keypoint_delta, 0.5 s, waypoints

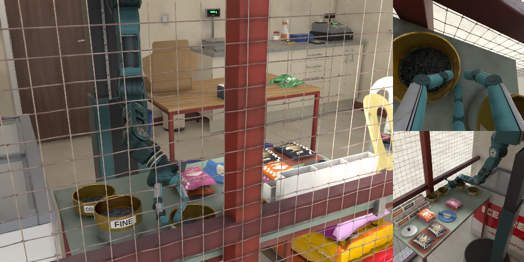R -86 581 965, 12 77 -63, -98 0 -18, 26, tips 0 -21 152, 18 10 152, -19 11 152. Camera 1449, 0 32 95, 100 1 0

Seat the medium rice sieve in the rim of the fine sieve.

R500517500496499499505499500t500502500i498499500m502499500
